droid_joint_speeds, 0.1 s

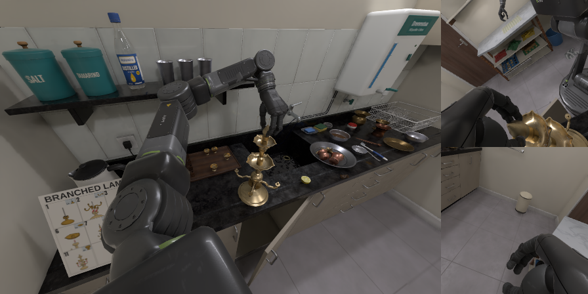R joints 87 123 -99 63 138 -69 -50, 97 -733 221, 9 32 -94, 96 -27 0, 19, tips 15 30 124, 23 64 125, 7 64 125, -10 40 66, -22 39 59. L joints 111 63 -96 74 133 -99 -78, 428 367 384, 0 0 -100, 12 99 0, 19, tips 13 -30 124, 24 -65 126, 7 -64 125, -10 -42 56, -21 -41 51. Torso joints 381. Base. Head 57 38. Camera 36 71 666, 43 66 -62, 84 -54 0

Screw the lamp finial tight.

[-0.01, 0.01, 0.01, 0.02, 0.00, 0.01, 0.01, 0.80, 0.000, 0.000, 0.000, 0.000, 0.000, 0.000, 0.000, 0.000, 0.000, 0.000, 0.000, 0.000, 0.000, 0.000, 0.000, -0.04, -0.10, 0.02, -0.12, -0.02, -0.18, -0.16, 0.94, -0.012, 0.091, 0.030, 0.010, -0.049, 0.020, 0.000, -0.040, 0.020, 0.001, 0.002, 0.014, 0.000, 0.000, 0.000, 0.000, 0.000, 0.000, 0.00, 0.00, 0.00]
